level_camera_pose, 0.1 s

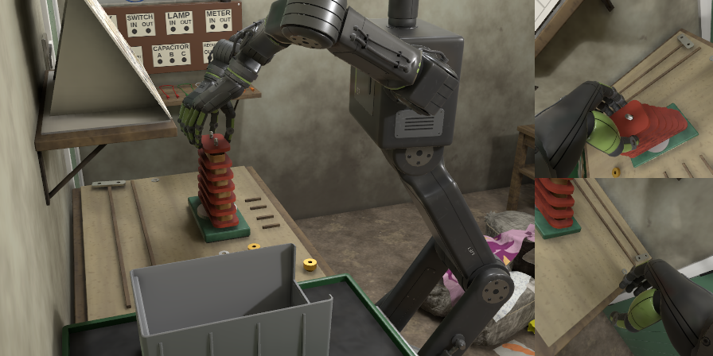R -177 511 1495, 0 100 1, -74 0 -67, 42, tips 15 18 125, 21 74 125, 4 75 126, -13 76 122, -27 77 110. L -123 426 1206, 1 100 0, 96 -1 26, 50, tips 16 -15 124, 21 -80 126, 4 -80 125, -13 -80 121, -28 -84 109. Base. Camera 630, 0 40 92, 100 1 0
R456628624500600501426500433042t500500500i500500500m500500500r500500500l500500500 L469606551501600500596499526050t500500500i500500500m500500500r500500500l500500500 B500500500

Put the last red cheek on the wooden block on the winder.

L469608551501600500596499526035t501474494i500515498m501508499r500504499l500501500
